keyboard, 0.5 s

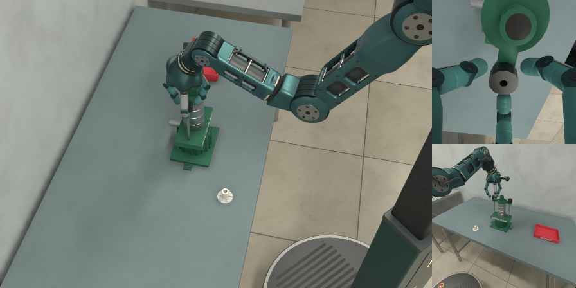R -78 1111 985, 0 100 0, 84 0 -54, 43, tips 0 -30 152, 26 15 152, -26 15 152. Base. Camera 1363, 0 79 61, 100 0 0

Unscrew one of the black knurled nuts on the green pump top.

> e51 thumb 0 -1 0
